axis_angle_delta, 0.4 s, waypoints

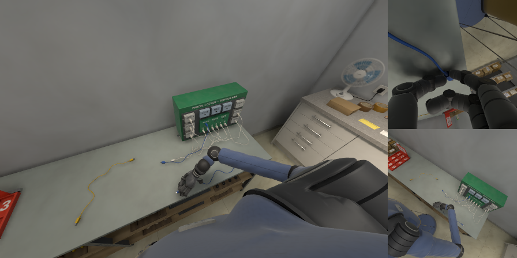R 421 -61 26, -6 67 -74, -88 31 36, 0, tips 0 -24 168, 15 2 172, -15 -25 119. Base. Head -24 47. Camera 127 -39 926, 62 -27 -73, -40 -92 0

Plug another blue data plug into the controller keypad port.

position: 0.0 0.1 0.0; rotation: 0.06 0.24 0.97 0.5; gripper: 0.0; thumb: 0.0 1.4 -0.6; index: 0.0 -1.4 -0.8; middle: 0.0 0.0 0.0
base: 0.0 0.0 0.0
head: 0.5 0.1
